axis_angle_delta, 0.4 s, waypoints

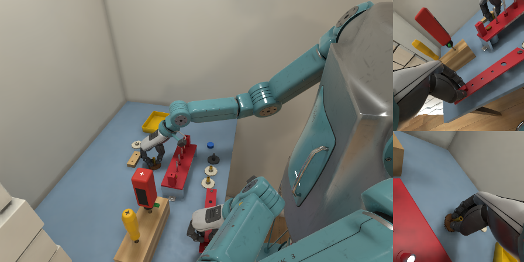R 574 -101 26, 0 0 -100, 92 39 0, 6, tips 16 35 124, 24 56 125, 7 56 126. L 313 130 63, 0 0 -100, -98 -22 0, 7, tips 15 -36 124, 24 -58 126, 6 -59 125. Base. Camera 251 419 657, 23 -74 -63, -96 -29 0

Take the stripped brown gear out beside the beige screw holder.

right position: 0.0 0.0 -0.2; rotation: 0.42 -0.89 -0.20 0.2; gripper: 0.0; thumb: 0.0 0.7 -0.2; index: -0.1 -0.2 -0.1; middle: -0.1 -0.6 -0.3
left position: 0.0 0.0 0.0; gripper: 0.0; thumb: 0.3 -1.4 -0.5; index: -0.2 1.0 -0.4; middle: 0.0 0.3 -0.2
